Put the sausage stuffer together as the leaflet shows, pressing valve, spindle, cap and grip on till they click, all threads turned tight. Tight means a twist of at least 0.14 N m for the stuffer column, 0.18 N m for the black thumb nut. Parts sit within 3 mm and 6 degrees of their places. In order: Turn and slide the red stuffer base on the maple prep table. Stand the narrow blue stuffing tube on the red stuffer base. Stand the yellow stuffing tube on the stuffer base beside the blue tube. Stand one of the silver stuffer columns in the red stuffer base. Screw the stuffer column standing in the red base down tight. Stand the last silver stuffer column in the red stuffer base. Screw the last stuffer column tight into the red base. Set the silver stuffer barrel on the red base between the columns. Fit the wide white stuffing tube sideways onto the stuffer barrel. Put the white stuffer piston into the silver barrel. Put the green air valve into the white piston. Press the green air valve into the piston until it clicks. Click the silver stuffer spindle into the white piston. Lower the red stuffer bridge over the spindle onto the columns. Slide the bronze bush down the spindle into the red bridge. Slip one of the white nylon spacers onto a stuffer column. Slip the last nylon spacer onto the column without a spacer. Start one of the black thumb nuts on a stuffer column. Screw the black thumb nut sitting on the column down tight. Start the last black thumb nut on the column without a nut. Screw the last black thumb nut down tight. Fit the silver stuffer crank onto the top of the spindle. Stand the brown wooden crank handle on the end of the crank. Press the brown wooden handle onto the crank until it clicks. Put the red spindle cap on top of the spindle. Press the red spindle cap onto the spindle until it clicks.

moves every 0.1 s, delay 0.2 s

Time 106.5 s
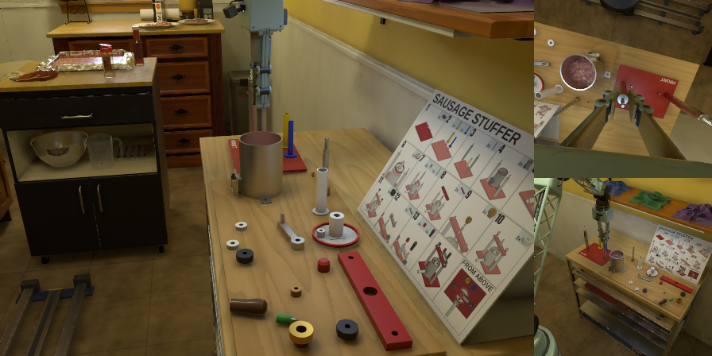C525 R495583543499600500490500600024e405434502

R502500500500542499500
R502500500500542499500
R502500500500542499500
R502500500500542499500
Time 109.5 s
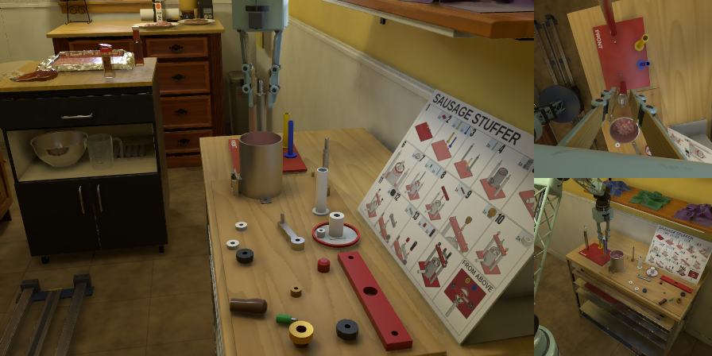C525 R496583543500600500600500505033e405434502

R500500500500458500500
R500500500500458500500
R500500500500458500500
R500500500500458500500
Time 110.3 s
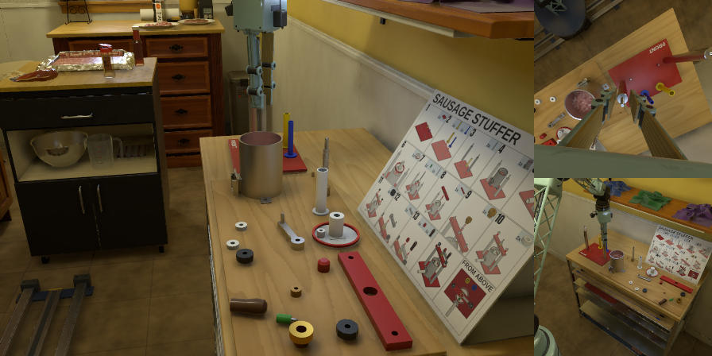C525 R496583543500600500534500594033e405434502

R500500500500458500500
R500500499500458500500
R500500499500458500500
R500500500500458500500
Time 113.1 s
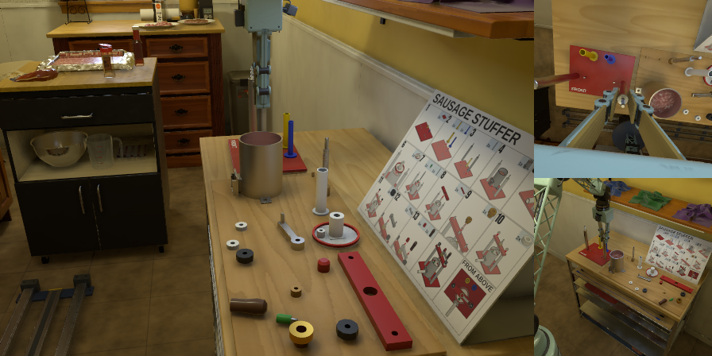C525 R496583543500600500516500401024e405434502

R500500500500512500500
R500500500500525500500
R500500500500535500500
R500500500500540500500
R500500500500542500500
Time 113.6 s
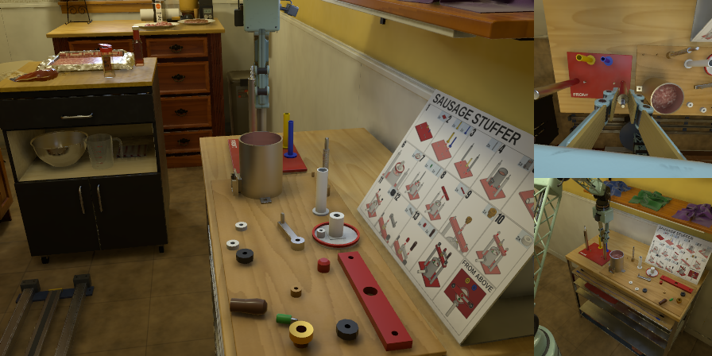C525 R496583543500600500492500400024e405434502

R500500501500542500500
R500500501500542500500
R500500501500541500500
R500500501500542500500
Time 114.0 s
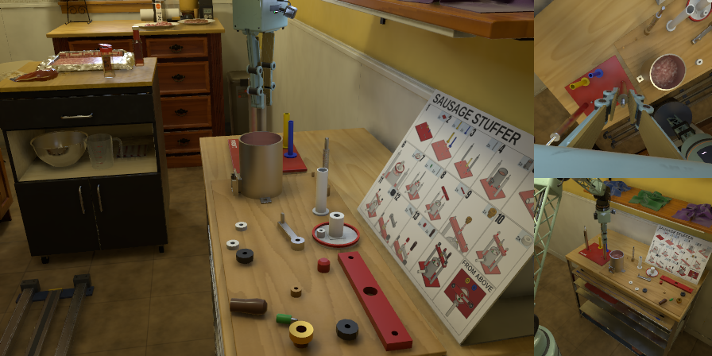C525 R496583543500600500435500424024e405434502

R500500501500542500500
R500500501500542500500
R501500501500542500500
R501500501500542500500
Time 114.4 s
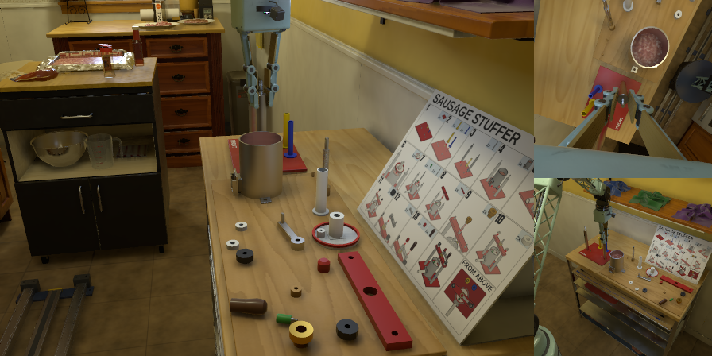C525 R496583543500600500403500475024e405434502

R501500501500542500500
R501500501500542500500
R501500501500542500500
R501500501500542500500
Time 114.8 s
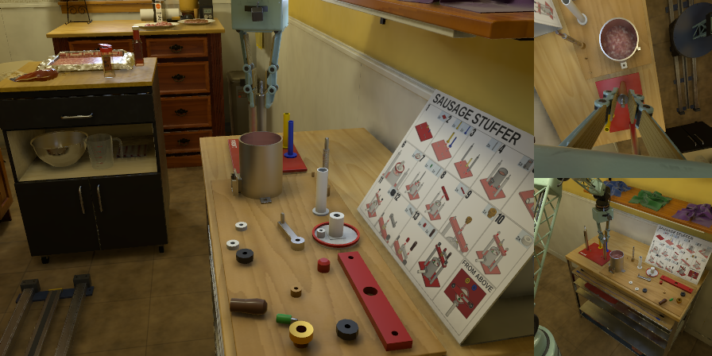C525 R495583543500600500407500537024e405434502

R501500501500542499500
R501500501500542499500
R502500501500542499500
R502500501500542500500
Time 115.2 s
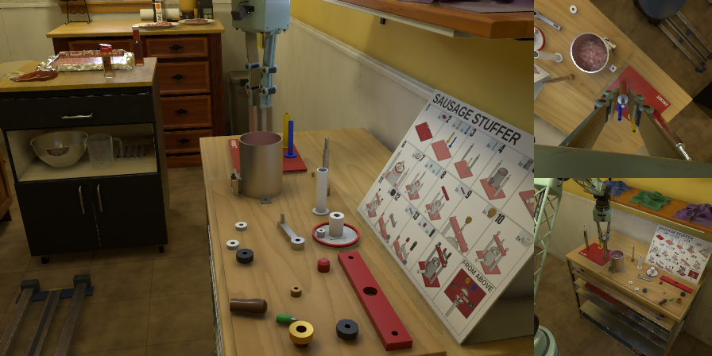C525 R495583543500600500447500584024e405434502

R502500501500542499500
R502500501500542499500
R502500500500542499500
R502500500500542500500
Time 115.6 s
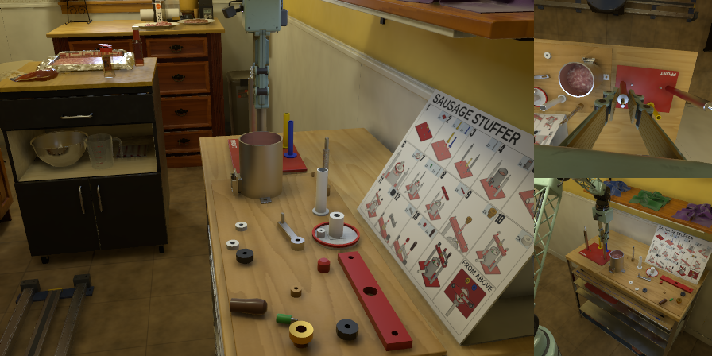C525 R495583543500600500514500599024e405434502

R502500500500542500500
R502500500500542499500
R502500500500542499500
R501500500500542500500
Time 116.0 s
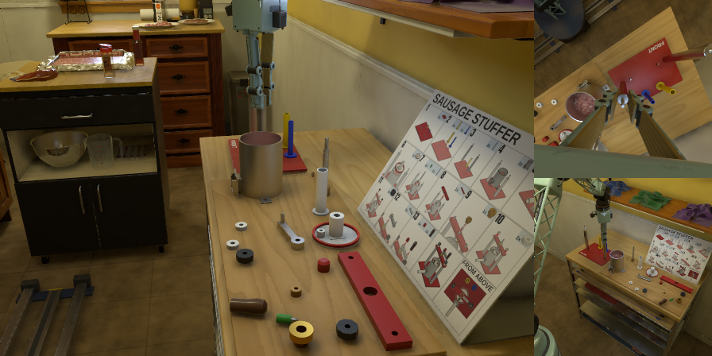C525 R495583543499600500564500577024e405434502

R501500500500542500500
R501500500500542500500
R501500499500542500500
R501500499500542500500
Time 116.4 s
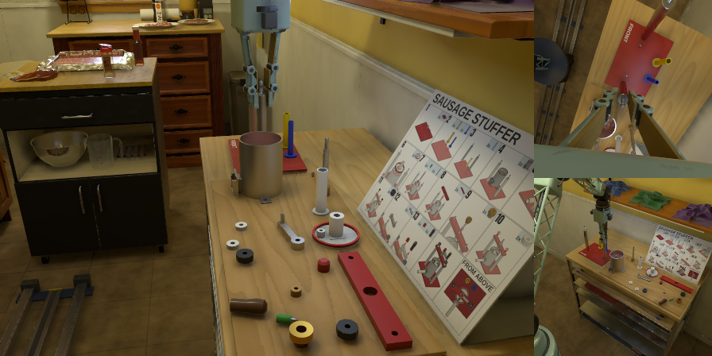C525 R496583543500600500597500525024e405434502

R501500499500542500500
R501500500500542500500
R501500500500541500500
R500500500500536500500
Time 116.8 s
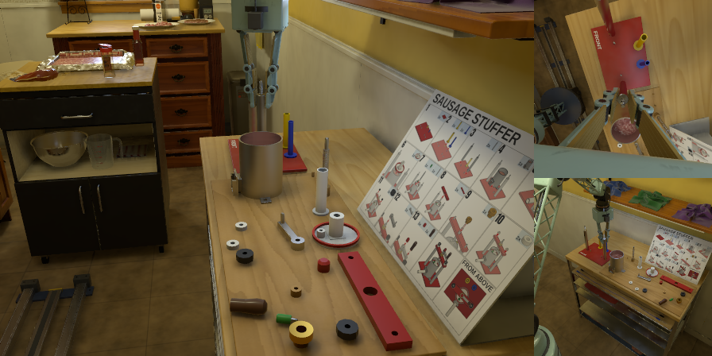C525 R496583543500600500590500456024e405434502

R500500499500530500510
R500500500500518500509
hold
R500500500
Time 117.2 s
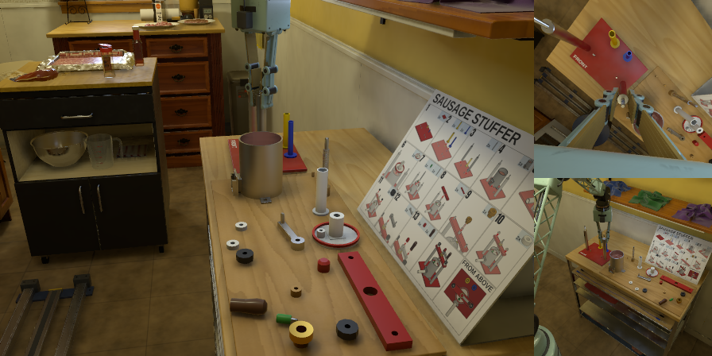C525 R496583543500600500563500423027e405434502

hold
hold
R500500500500488500500
R500500500500475500500
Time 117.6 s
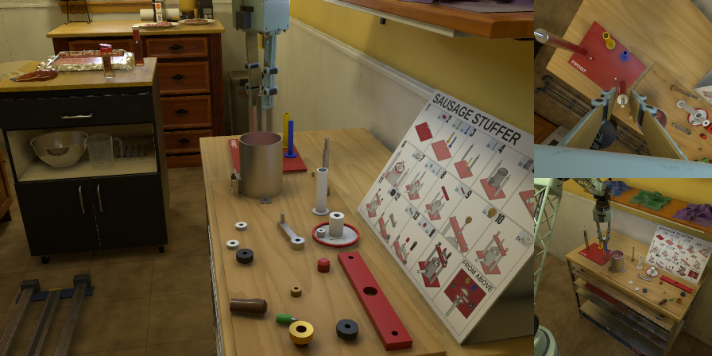C525 R496583543500600500564500423033e405434502

R500500500500465500500
R500500500500460500500
R500500500500458500500
R500500500500458500500
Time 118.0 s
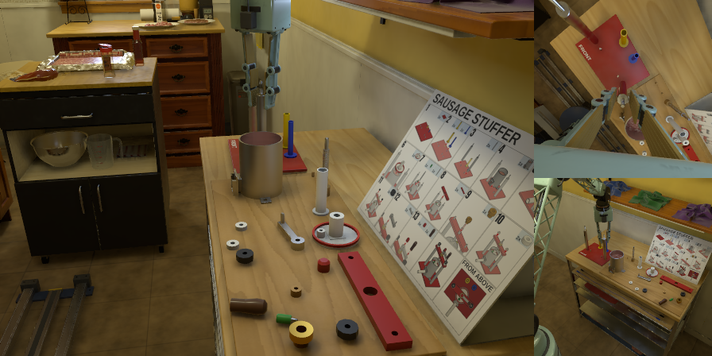C525 R496583543500600500591500459033e405434502

R500500500500458500500
R500500500500458500500
R500500500500458500500
R500500500500458500500
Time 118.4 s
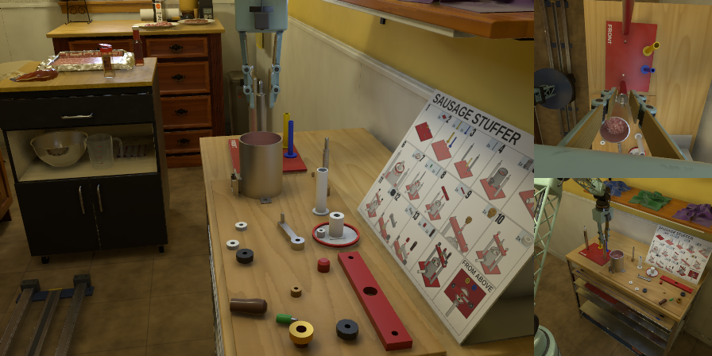C525 R496583543500600500598500521033e405434502

R500500500500459500500
R500500500500458500500
R500500500500458500500
R500500500500458500500
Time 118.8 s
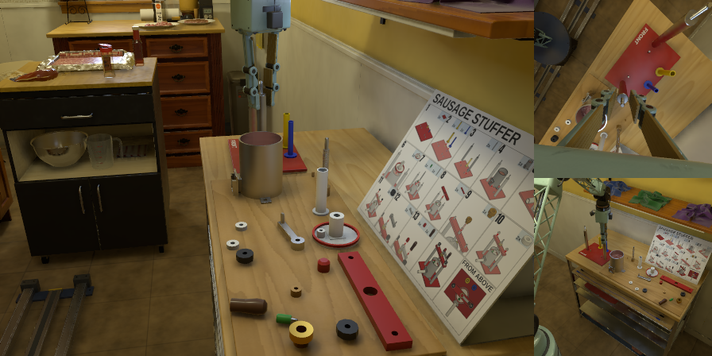C525 R496583543500600500567500574033e405435502

R500500500500458500500
R500500500500458500500
R500500500500459500500
R500500500500459500500
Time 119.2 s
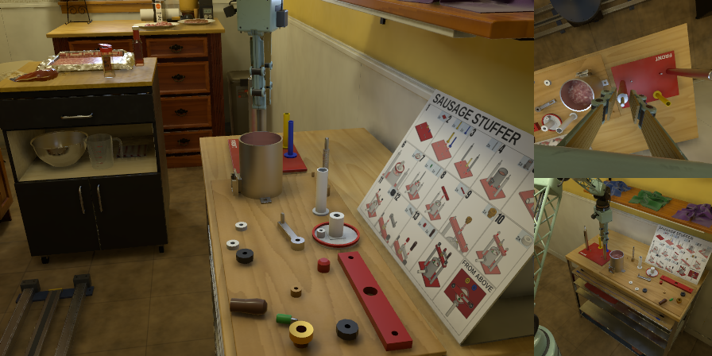C525 R496583543500600500503500600033e405435502

R500500500500458500500
R500500500500458500500
R500500500500458500500
R500500500500458500500
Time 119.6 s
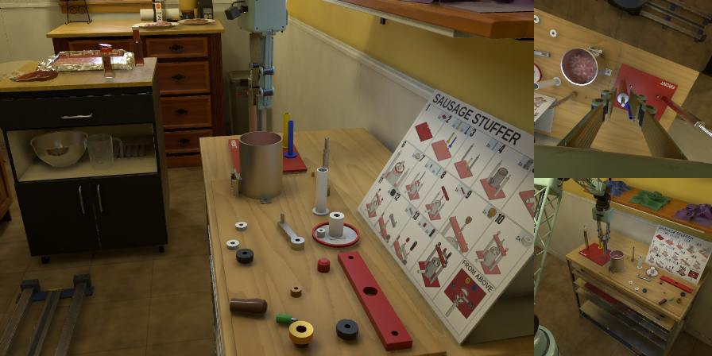C525 R496583543500600500451500587033e406435502

R500500500500458500500
R500500500500458500500
R500500500500458500500
R500500500500459500500
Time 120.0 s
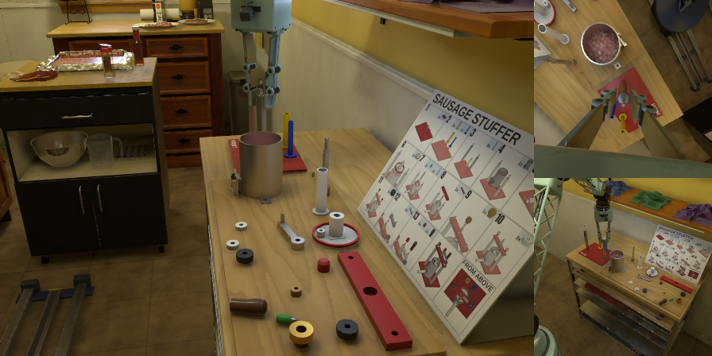C525 R496583543500600500409500541033e406435502

R500500500500458500500
R500500500500458500500
R500500500500458500500
R500500500500458500500
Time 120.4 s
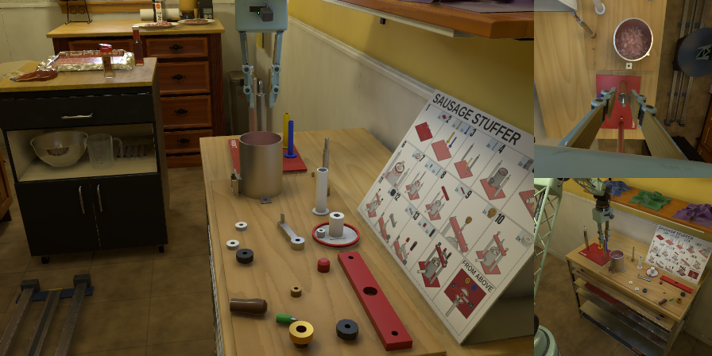C525 R496583543500600500402500480033e406435503

R500500500500458500500
R500500500500458500500
R500500500500459500500
R500500500500458500500
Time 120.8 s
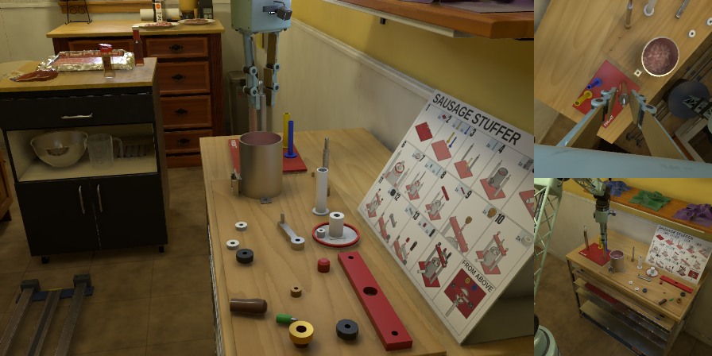C525 R496583543500600500438500422033e405435503

R500500500500458500500
R500500500501459500500
R500500500501464500500
R500500499500470500500
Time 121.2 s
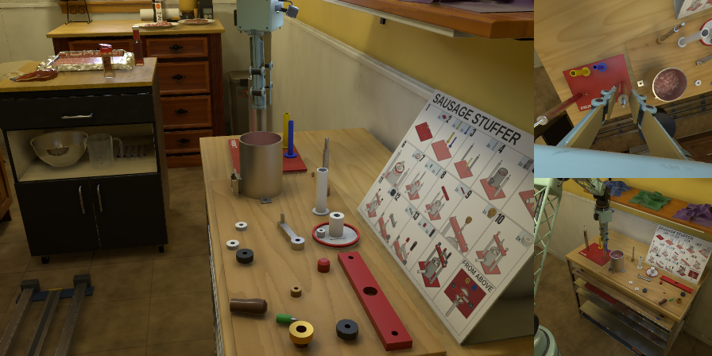C525 R496583543500600500488500401033e405435502

R500500500500482500500
hold
hold
R500500500500501500467
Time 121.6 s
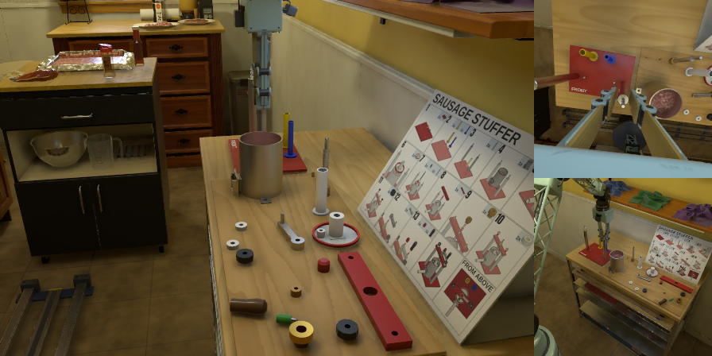C525 R496583543500600500517500401033e405435502

hold
hold
hold
hold
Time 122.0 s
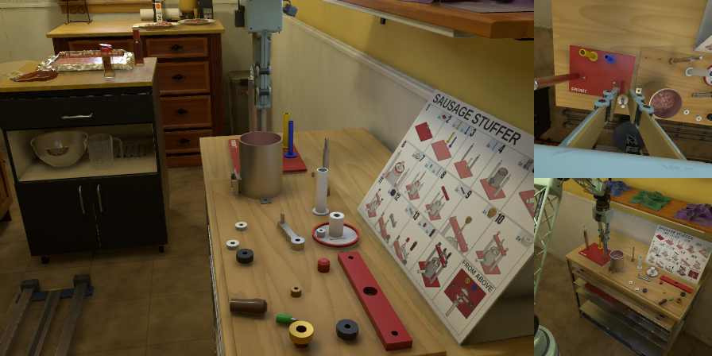C525 R496583543500600500516500401024e405435502

hold
R500500500500512500500
R500500500500525500500
R500500500500535500500
R500500500500539500500
